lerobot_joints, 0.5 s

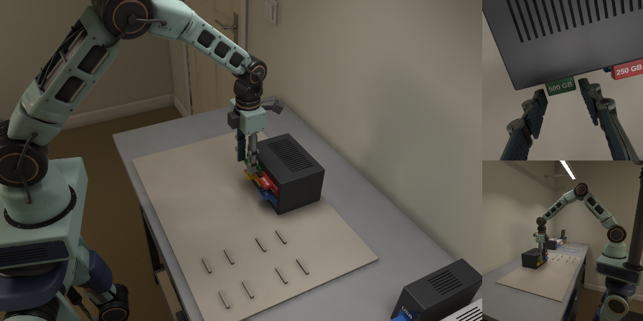R joints -8 38 14 95 -11 49 11, 531 165 116, -1 0 -100, 27 -96 0, 51. Torso joints 441. Base. Camera 341 -728 846, 15 77 -62, 98 -19 1
{"j1.pos": -7.7, "j2.pos": 37.7, "j3.pos": 14.5, "j4.pos": 94.7, "j5.pos": -11.5, "j6.pos": 49.3, "j7.pos": 11.2, "grip.pos": 37, "t1.pos": 441.1, "forward.pos": 0.0, "left.pos": 0.0, "turn_left.pos": 0.0}

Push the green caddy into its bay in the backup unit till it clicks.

{"j1.pos": -4.8, "j2.pos": 21.3, "j3.pos": 16.7, "j4.pos": 110.8, "j5.pos": -7.8, "j6.pos": 49.2, "j7.pos": 9.9, "grip.pos": 65, "t1.pos": 441.1, "forward.pos": 0.2, "left.pos": 0.1, "turn_left.pos": 0.0}
